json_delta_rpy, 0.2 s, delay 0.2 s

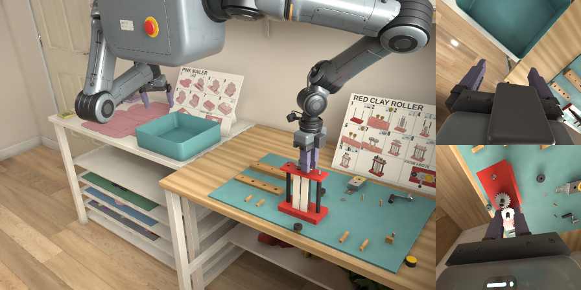R 251 -294 187, 0 1 -100, 99 -17 0, 25. L 255 382 267, 23 12 -97, 49 -87 1, 94. Base. Camera -712 -811 783, 66 61 -43, 65 -76 -7

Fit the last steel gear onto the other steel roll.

{"right": {"grip": 0.43}}
